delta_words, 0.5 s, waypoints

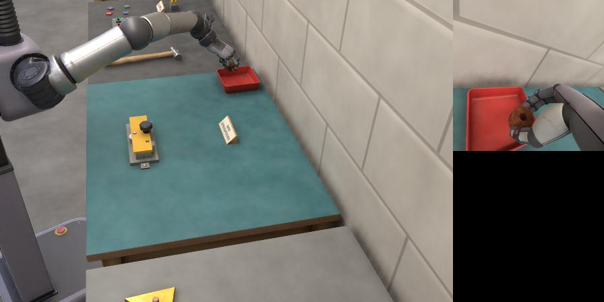R 20 746 1478, 19 93 30, 83 1 -55, 29, tips 13 18 104, 20 59 105, 5 59 105, -9 36 46. Base. Camera 830, 1 60 80, 100 -1 0

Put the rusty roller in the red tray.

R right 13 down 14 cw 1 close 15t501522494i500490497m500490497r500500500 B500500500
